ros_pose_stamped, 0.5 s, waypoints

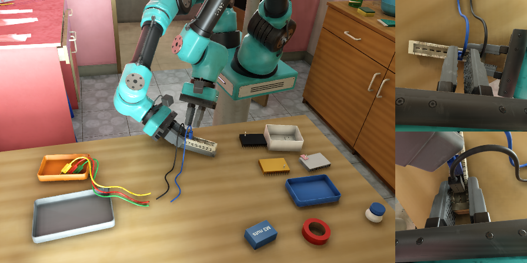R 455 449 28, -62 62 -48, 71 70 0, 20. L 428 464 89, 40 40 -83, 71 -71 0, 13. Camera 762 1157 639, -36 -71 -60, -91 41 6
right_pose: {position: {x: 0.4551, y: 0.4486, z: 0.0279}, orientation: {x: -0.331, y: -0.793, z: -0.196, w: 0.472}}
right_gripper: {position: 0.0197}
left_pose: {position: {x: 0.4277, y: 0.4643, z: 0.0888}, orientation: {x: -0.883, y: -0.367, z: -0.273, w: 0.111}}
left_gripper: {position: 0.0128}

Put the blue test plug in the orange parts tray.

right_pose: {position: {x: 0.4549, y: 0.4485, z: 0.0249}, orientation: {x: -0.332, y: -0.794, z: -0.196, w: 0.470}}
right_gripper: {position: 0.0000}
left_pose: {position: {x: 0.4378, y: 0.4736, z: 0.0664}, orientation: {x: -0.885, y: -0.363, z: -0.269, w: 0.109}}
